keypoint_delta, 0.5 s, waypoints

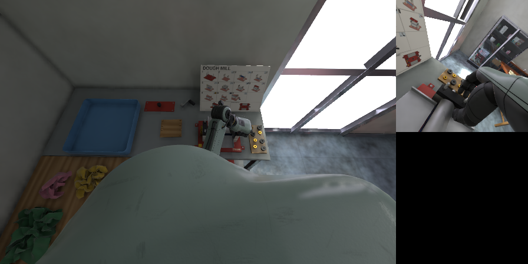R 231 780 399, 3 100 3, 100 -3 0, 41, tips 20 26 149, 30 86 150, 8 86 150, -14 48 79. Base. Camera 1699, 0 89 45, 100 0 0

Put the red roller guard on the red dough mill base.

R486452507501501497500501503t500500500i500500500m500500500r500500501
